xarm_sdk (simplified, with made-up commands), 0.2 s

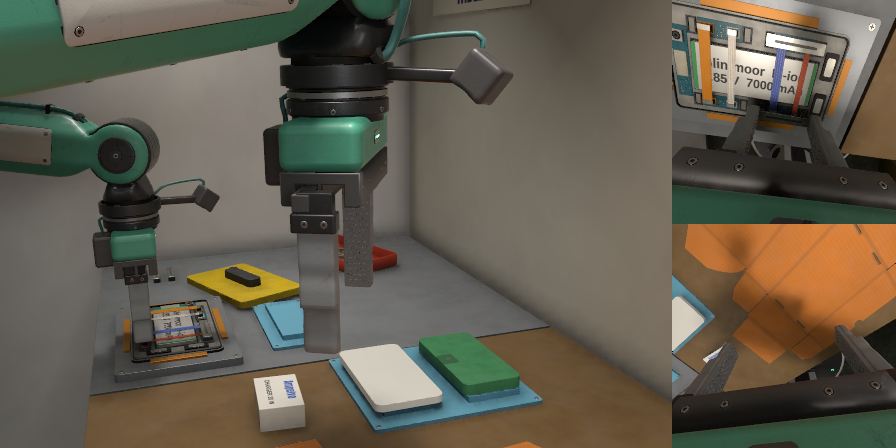R 530 10 194, 0 0 -100, 0 -100 0, 110. L 218 311 40, 1 0 -100, 47 -88 1, 55. Base. Camera 622 -423 353, -21 95 -24, 98 21 -3
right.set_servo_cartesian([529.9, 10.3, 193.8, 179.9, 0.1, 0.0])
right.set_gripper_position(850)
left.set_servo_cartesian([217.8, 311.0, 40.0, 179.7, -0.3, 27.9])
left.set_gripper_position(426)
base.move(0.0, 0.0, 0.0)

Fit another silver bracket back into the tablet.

right.set_servo_cartesian([529.9, 10.5, 193.9, 179.9, 0.0, 0.0])
left.set_servo_cartesian([217.1, 312.5, 33.4, 179.7, -0.3, 27.9])
left.set_gripper_position(310)
base.move(0.1, 0.1, 0.0)
